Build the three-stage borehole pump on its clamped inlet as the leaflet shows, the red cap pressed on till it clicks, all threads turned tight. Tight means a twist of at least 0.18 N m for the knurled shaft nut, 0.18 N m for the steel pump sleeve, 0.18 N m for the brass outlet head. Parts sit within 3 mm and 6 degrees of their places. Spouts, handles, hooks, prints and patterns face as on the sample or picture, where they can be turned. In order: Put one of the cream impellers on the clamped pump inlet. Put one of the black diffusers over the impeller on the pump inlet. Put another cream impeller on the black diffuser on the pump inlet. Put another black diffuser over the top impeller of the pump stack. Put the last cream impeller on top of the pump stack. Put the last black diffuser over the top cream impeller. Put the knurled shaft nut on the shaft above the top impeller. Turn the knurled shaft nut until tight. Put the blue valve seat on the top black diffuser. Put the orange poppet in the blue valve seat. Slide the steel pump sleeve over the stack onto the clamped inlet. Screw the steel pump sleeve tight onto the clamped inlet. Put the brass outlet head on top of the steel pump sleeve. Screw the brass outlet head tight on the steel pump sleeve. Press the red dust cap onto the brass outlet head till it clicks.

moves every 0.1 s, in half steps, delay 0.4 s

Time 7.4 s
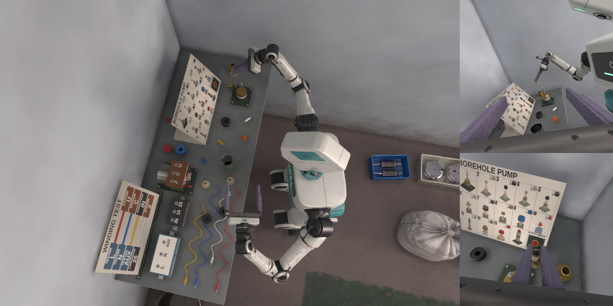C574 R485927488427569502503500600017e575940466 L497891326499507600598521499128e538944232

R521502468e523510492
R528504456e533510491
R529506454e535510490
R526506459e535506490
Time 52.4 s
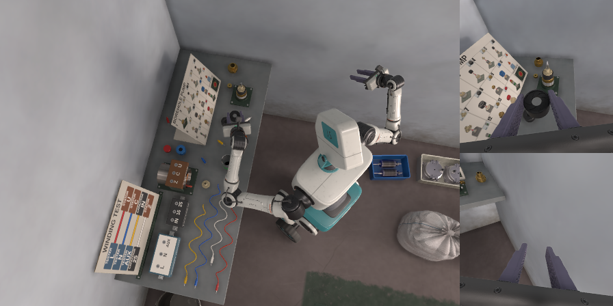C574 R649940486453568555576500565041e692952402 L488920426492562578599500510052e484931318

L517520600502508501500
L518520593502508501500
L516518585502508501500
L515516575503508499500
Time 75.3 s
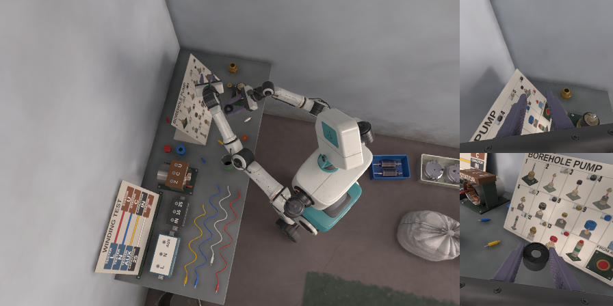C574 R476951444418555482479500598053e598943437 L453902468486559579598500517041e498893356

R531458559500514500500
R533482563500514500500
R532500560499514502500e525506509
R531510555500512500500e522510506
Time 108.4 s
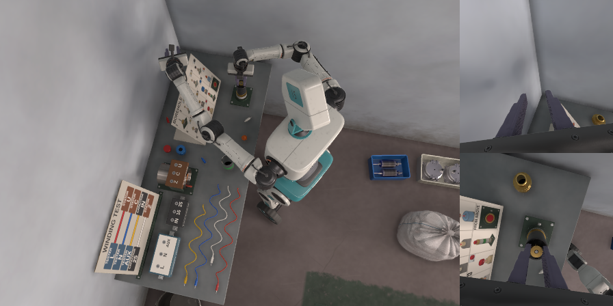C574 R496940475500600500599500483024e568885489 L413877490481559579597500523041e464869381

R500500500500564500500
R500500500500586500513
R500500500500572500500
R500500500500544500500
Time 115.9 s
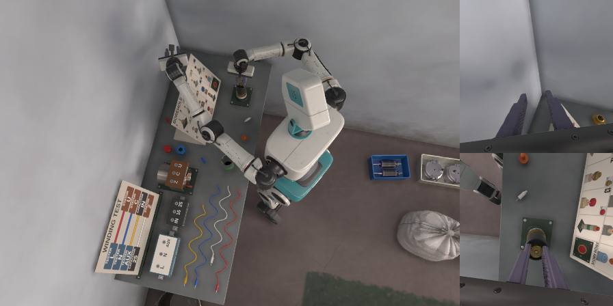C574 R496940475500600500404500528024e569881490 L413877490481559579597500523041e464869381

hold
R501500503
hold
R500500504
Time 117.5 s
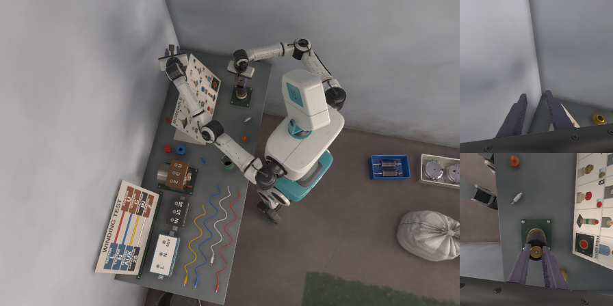C574 R496940475500600500407500536024e569881490 L413877490481559579597500523041e464869381

hold
hold
hold
hold
R499500497
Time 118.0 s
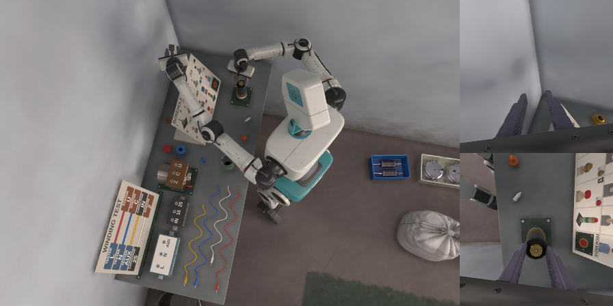C574 R496940475500600500407500537042e569881490 L413877490481559579597500523041e464869381

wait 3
R500498500500516500500
R500494500500538500500
R500488500500560500500
R500486500500578500500
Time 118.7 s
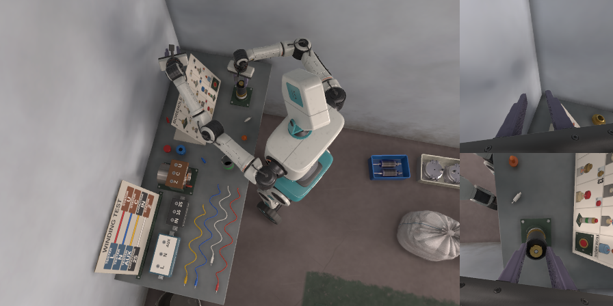C574 R496940475500600500407500537042e569881490 L413877490481559579597500523041e464869381

R500484500500586500500
R500484500500590500500
R500484500500590500500
R500484500500584500500
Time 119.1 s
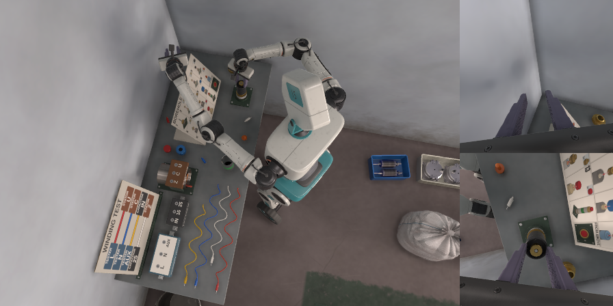C574 R496938475500600500421500561042e569881490 L413877490481559579597500523041e464869381

R498488499500566500500
R500492500500546500500
R500496500500524500500
hold
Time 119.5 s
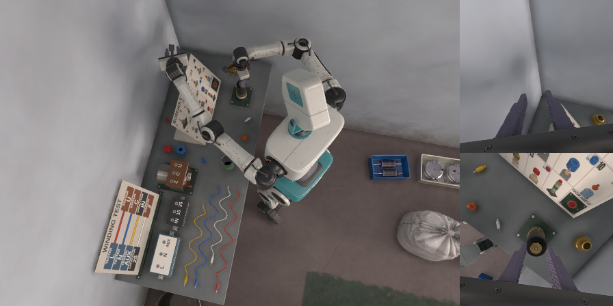C574 R496935475500600500476500597042e569880490 L413877490481559579597500523041e464869381

hold
R498488508501500503500 L497506485498496499529
R496474519500502507500 L498512464498490499500
R493454533502504513500 L495522440498482496500
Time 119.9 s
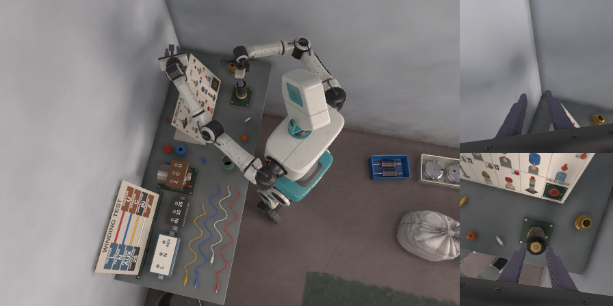C574 R496933475500600500513500599042e568879489 L413877490481559579597500523041e464869381

R489438544503504518500 L496530419496476495500
R486424552506504522500 L497536404494474494500
R485418558507504525500 L500542396492472493500
R486416561506504526500 L502546395492470493500e482560439
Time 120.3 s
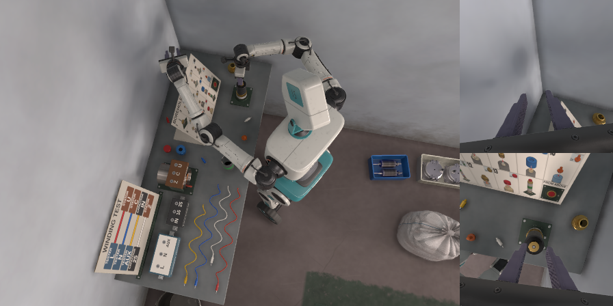C574 R495930477497600500514500599042e569878490 L413878487479560577596500527041e461874378

R486414561504506525500 L506548397492470493500
R486414561505506524500 L508550398492472493500
R485416558507506525500 L509550397492472493500
R486418557505506524500 L510550398492472493500e494532434
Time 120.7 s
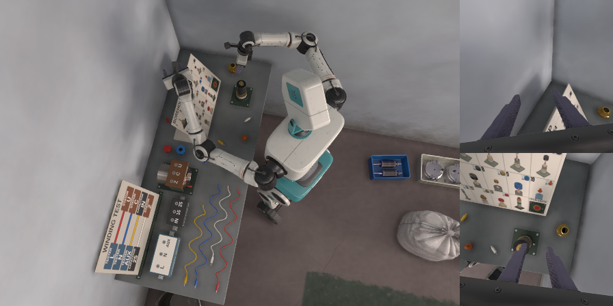C574 R492914488482598504517499599042e575872493 L412886466466563570589498545070e453889363

R488424553504504521500 L512550399492472493500e487510419
R491444541504504516500 L510552398492472493500e486500411
R494464527503504511500 L511552396492474493500e491496412
R497482512501502505500 L513552397494474494500e497492413
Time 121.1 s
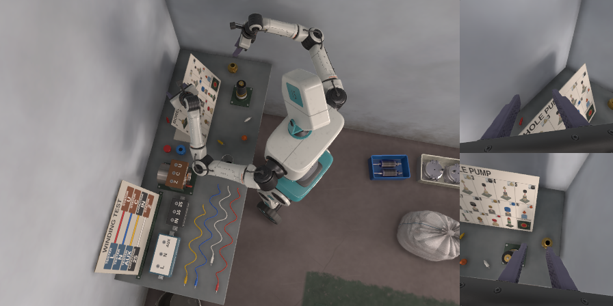C574 R489895501464593509521499598042e581867494 L414897444455568558577497564070e451901349

L513552397494474494500
L513550397492476493500e507496419
L512550399492476493500e508484417
L508556410494478494500e514486423
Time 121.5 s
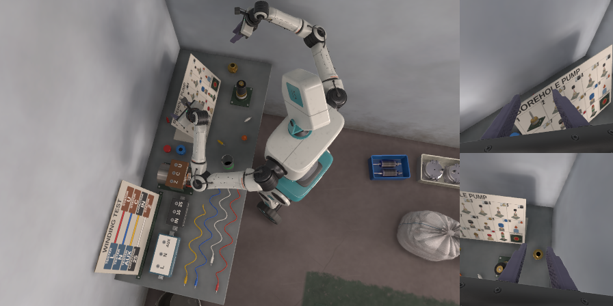C574 R487882510453587512524500597042e582863494 L417908421447572545562497578070e449903330

R500500500 L504562424496480495500
L493574452496486495500
L480586482497492498500
L470596504
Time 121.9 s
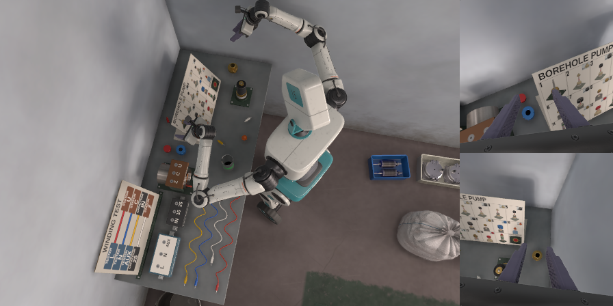C574 R487882511452587512525500597042e583863494 L421919399442575531546499589070e451901311

L467600513
L468596516
L469590517
L478570515
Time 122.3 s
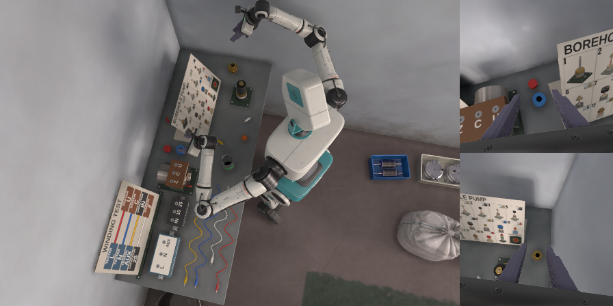C574 R487882511452587512525500597042e583863494 L419935388441578523536500593070e455902300

L485544510
L493522505
hold
hold
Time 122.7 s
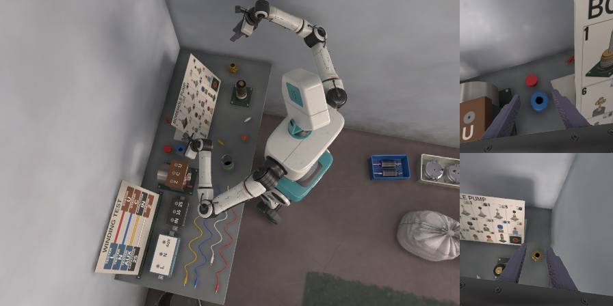C574 R487882511452587512525500597042e583863494 L412957391441578522536500593070e458910301

hold
hold
L497506501
L495514501
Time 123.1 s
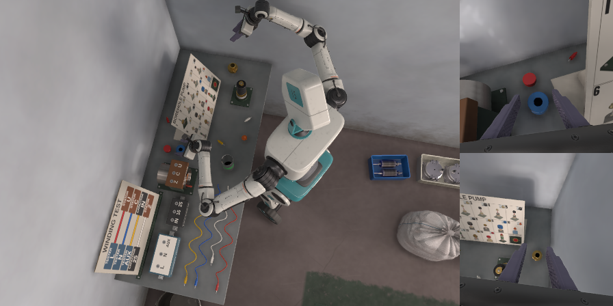C574 R487882511452587512525500597042e583863494 L410963392441578522536500593070e459912302

L493526505
L493532505
L494534503
L495532501
L497528501
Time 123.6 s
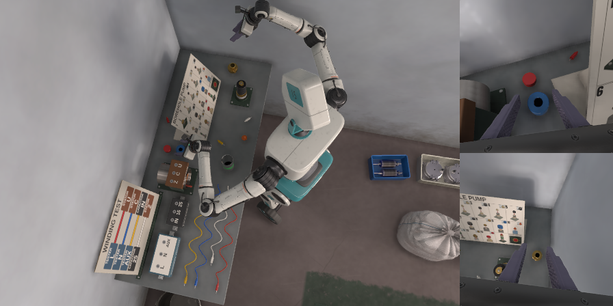C574 R487882511452587512525500597042e583863494 L409965392441578522536500593070e459912303

L502524501
L500518500
L500512500
hold
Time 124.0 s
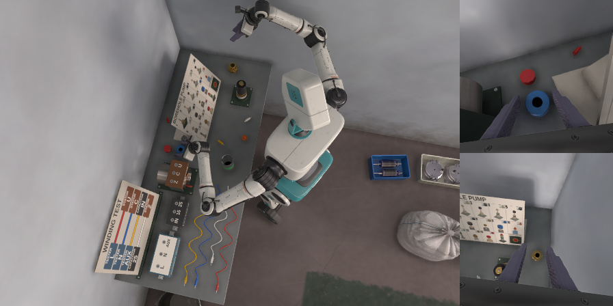C574 R487882511452587512525500597042e583863494 L408972393441578522536500593070e461915304

hold
hold
L500500500500500500479
hold
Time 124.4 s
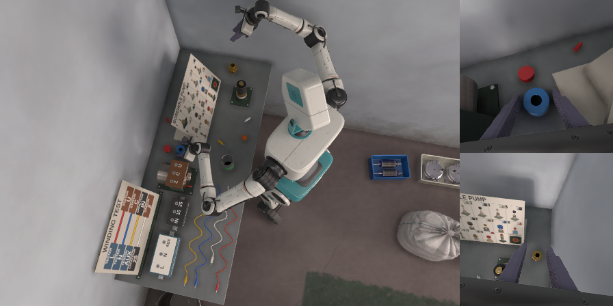C574 R487882511452587512525500597042e583863494 L408976393441578522536500593070e461917304

hold
hold
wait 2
L500500500500500500496
hold
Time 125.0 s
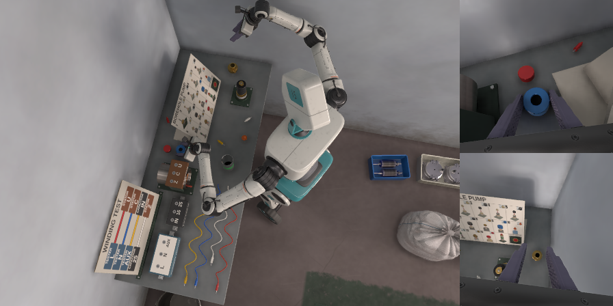C574 R487882511452587512525500597042e583863494 L408976393441578522536500593052e462917304

hold
L500490500
L500478500
L503456499500504500500
L510436499501508498500
L518416497501512498500e483454474
L524404495500518500500
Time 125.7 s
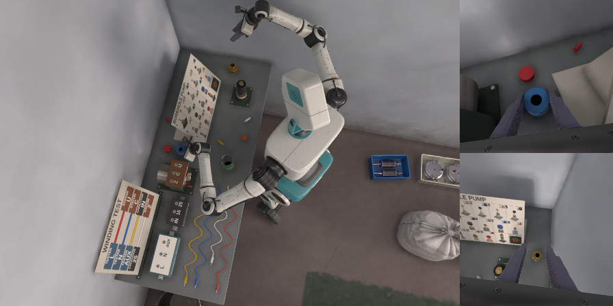C574 R487882511452587512525500597042e583863494 L408974393441578522536500593052e461916304

L528400491498522499500
L532400493500524500500
L533402498500524500500
L535408504500524500500
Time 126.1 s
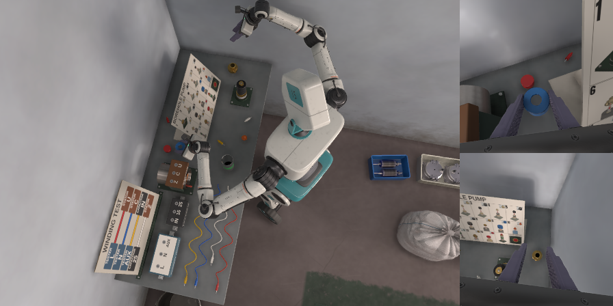C574 R487882511452587512525500597042e583863494 L411959392443578527543500590052e459910300

L543430522500524500500
L554454547500524500500
L562478568498524499500
L569494581498524499500
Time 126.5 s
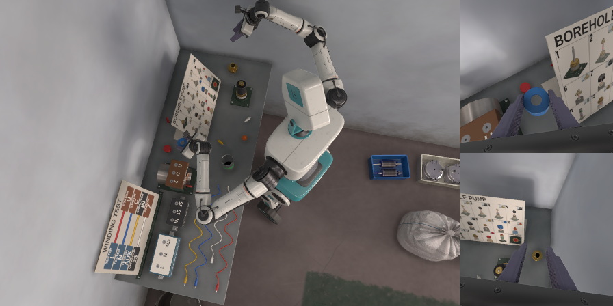C574 R487882511452587512525500597042e583863494 L418937391449577537558500581052e457898293

L570500586500524500500
L572500587503524499500
L573500586503524499500
L571500585500524500500
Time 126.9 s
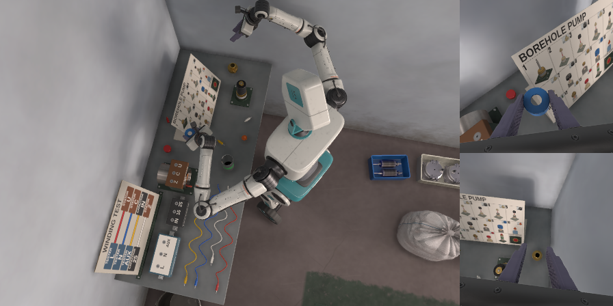C574 R487882511452587512525500597042e583863494 L430928403457578545572500569052e454898299

L571498585500524500500e498510584
L573498586501524498500e502506584
L573500586501524498500e508506583
L573500586502524501500
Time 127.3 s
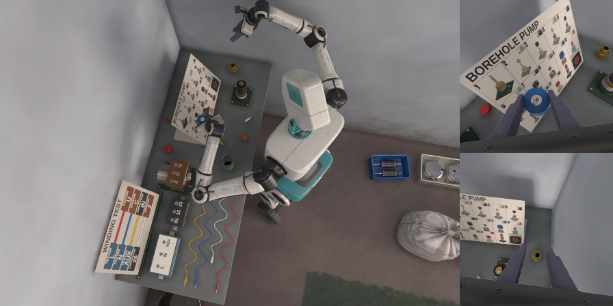C574 R487882511452587512525500597042e583863494 L446928422466578553584500555052e451905318

L573498586502524501500
L574498584501524498500
L572500580501524498500
L569502577502524501500
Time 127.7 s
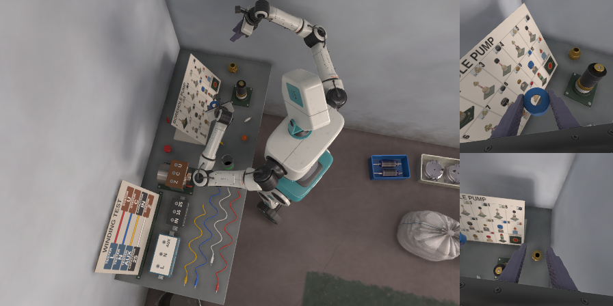C574 R487882511452587512525500597042e583863494 L462928441476578558592500538052e452907337

L566504570502524501500
L563508564503524499500
L557512553501524498500
L549512544500520500500
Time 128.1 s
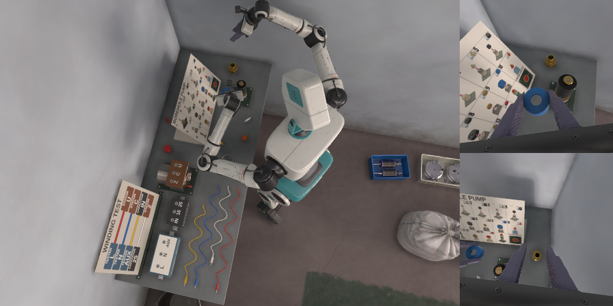C574 R487882511452587512525500597042e583863494 L478928460487578561598500521052e456907355

L537508533500516500500
L525504521501510498500
L511502509
L503502502502502501500
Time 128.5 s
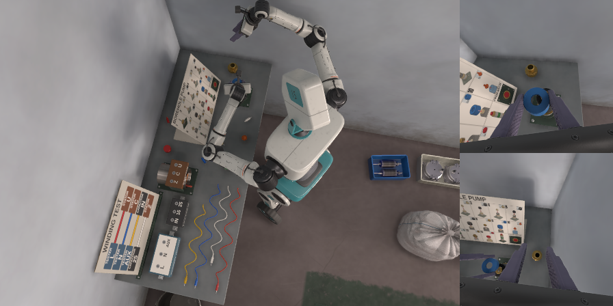C574 R487882511452587512525500597042e583863494 L491930473498578563600500503052e462906367

hold
L498498499500500500500
hold
L498500499
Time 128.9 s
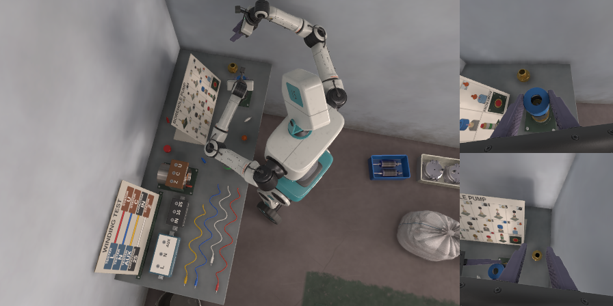C574 R487882511452587512525500597042e583863494 L496931477502578563600500497052e465906371

L500504500
L500508500
L500514500
L498518499
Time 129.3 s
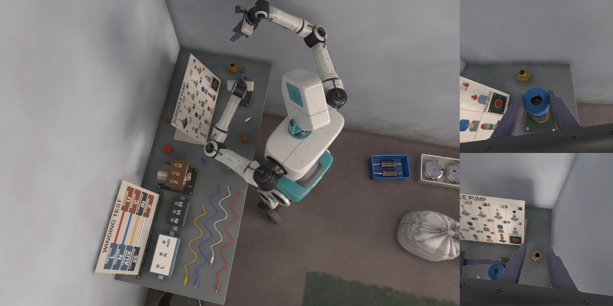C574 R487882511452587512525500597042e583863494 L496931477502578563600500496052e465906371

L500520500
L500518500
L500514500
L500510500
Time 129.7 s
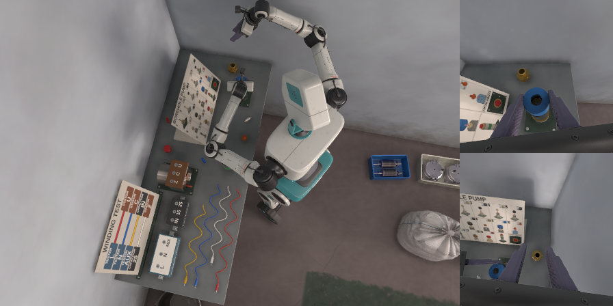C574 R487882511452587512525500597042e583863494 L496933477502578563600500496052e465907371

hold
hold
L500500500500500500518
hold
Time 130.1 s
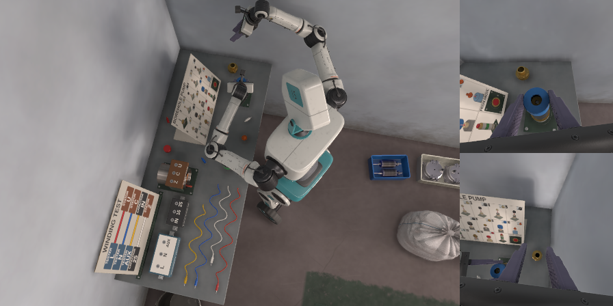C574 R487882511452587512525500597042e583863494 L496937477502578563600500496052e465908370

hold
hold
hold
hold
R490504497504496500490 L499488497
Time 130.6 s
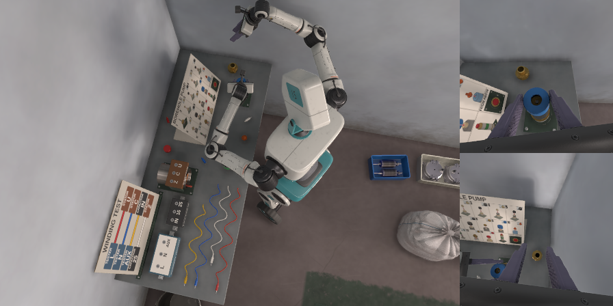C574 R487882511452587512525500597042e583863494 L496937477502578563600500496067e465909370

R478510490509490501500 L498476492
R467526477512484503500 L491464483
R463544465514480503500 L479458472
R468562452514476503500 L459464458
R477572440511476504500 L439476446
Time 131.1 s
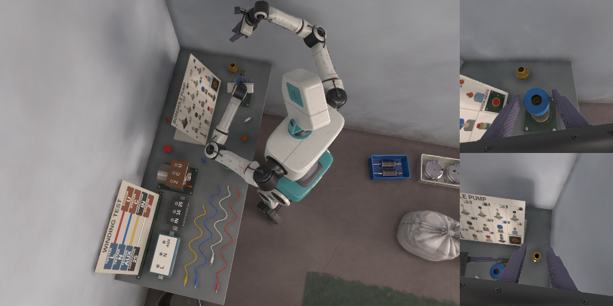C574 R485882510451586513522498597042e582863494 L496935477502577563600500496070e465908370

R487578430506476506500 L425486438
R493578424502476508500 L419492433
R499574421500478507500 L417494432
R506572418499478506500 L416494433
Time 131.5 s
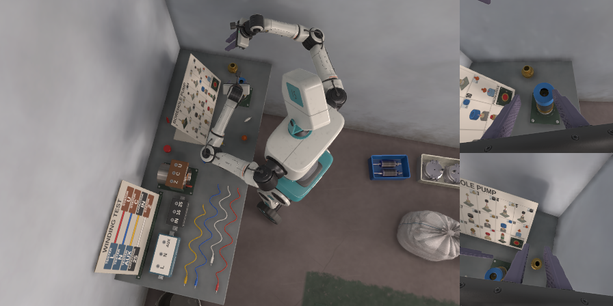C574 R478893501447584514507488599032e581868494 L489928469502577563600500496070e460905365

R508572417498478508500 L416494433
R512570415495480509500 L419494433
R515566414495480509500 L421494436
R518564413493480508500 L425494441
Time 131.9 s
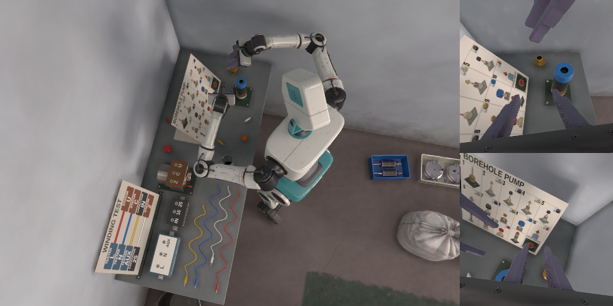C574 R477910484441581506490485598032e586879495 L471925454502577563600500496070e452904348

R521562411492480509500 L445496455
R524560410491482511500e527534493 L466498471
R527558409490482510500e527538490 L482498487
R528556410489482507500e523542488
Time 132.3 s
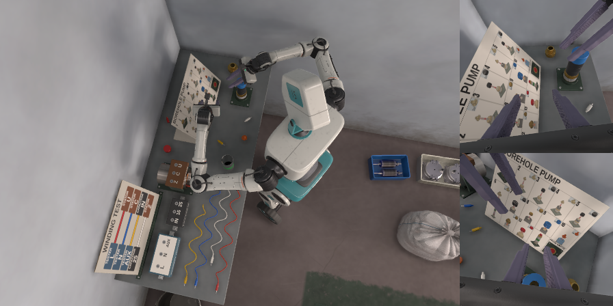C574 R480925465436576495476486596032e592889495 L453924440502577563600500496070e449902330

R530558411488482509500e525544484
R530556411489484512500e527546481
R535558411487484511500e529548477
R536556412487486511500e527546476
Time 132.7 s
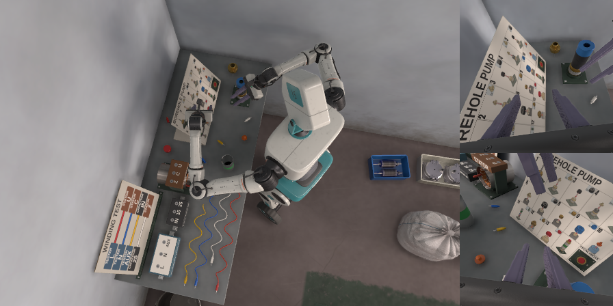C574 R486939445432571480464491593032e597898493 L447923434503577563600500496070e449900322

R535554419488486509500e527546474
R531548426488486509500e524540474 L500500500
R523538444491490508500e516528479
R516526463493494505500
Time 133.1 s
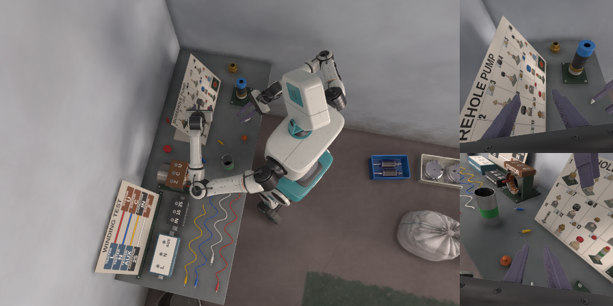C574 R493952426430563466453496588032e603908489 L447923434502578563600500496070e449900323

R508512482
hold
hold
hold
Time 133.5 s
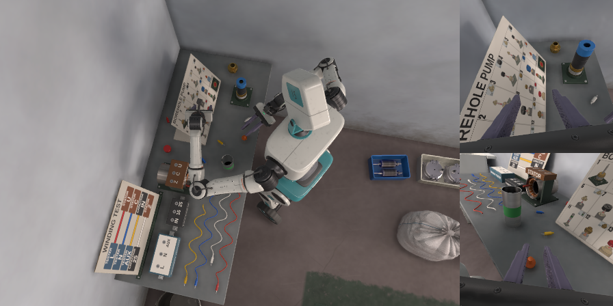C574 R499961411429555455446499584032e609917484 L447923434502578563600500496070e449900323

hold
R496508500503500495500
R492518498507500492500
R490528494509500489500
R490536494508500486500
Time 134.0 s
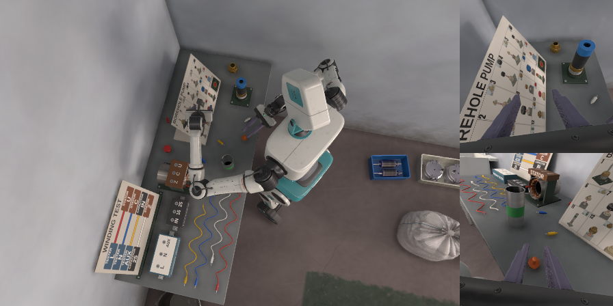C574 R500962410430554454445500584032e609918483 L447923434502578563600500496070e449900323

R492536498506500490500
R497530498503500495500
R500522500
R500514500
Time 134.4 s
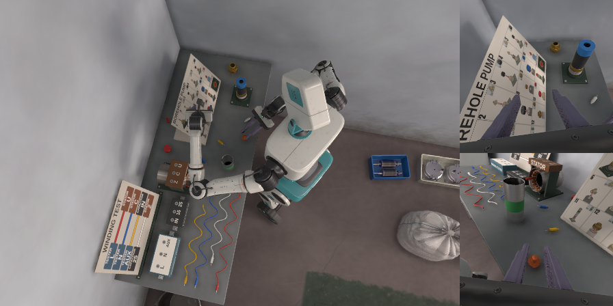C574 R498966409433561457445500584032e605920482 L447923434502578563600500496070e449900323

hold
hold
hold
hold
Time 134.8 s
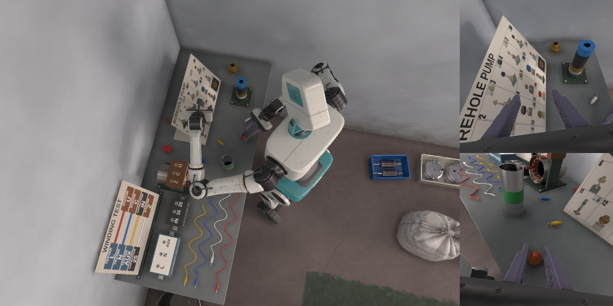C574 R497973409436564458445500584032e602922480 L447923434502578563600500496070e449900323

R500500500500500500477
hold
hold
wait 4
R500500500500500500497
